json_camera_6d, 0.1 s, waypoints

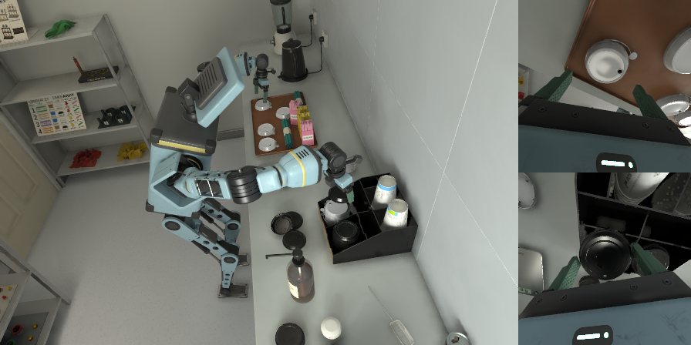R 307 70 1299, 31 60 73, 50 55 -67, 94. L 9 -445 2034, -4 77 63, 41 59 -70, 110. Base. Camera 1165, -15 -71 -69
{"right": {"position": [0.307, 0.070, 1.299], "rotation": [0.809, -0.574, 0.128, 0.499, 0.553, -0.667], "gripper": 0.094}, "left": {"position": [0.009, -0.445, 2.034], "rotation": [0.912, -0.229, 0.339, 0.407, 0.592, -0.695], "gripper": 0.110}, "base": [0.000, 0.000, 0.000]}

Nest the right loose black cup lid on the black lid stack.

{"right": {"position": [0.308, 0.119, 1.263], "rotation": [0.807, -0.576, 0.128, 0.498, 0.549, -0.671], "gripper": 0.094}, "left": {"position": [0.008, -0.445, 2.034], "rotation": [0.915, -0.228, 0.334, 0.403, 0.595, -0.696], "gripper": 0.110}, "base": [0.000, 0.000, 0.000]}
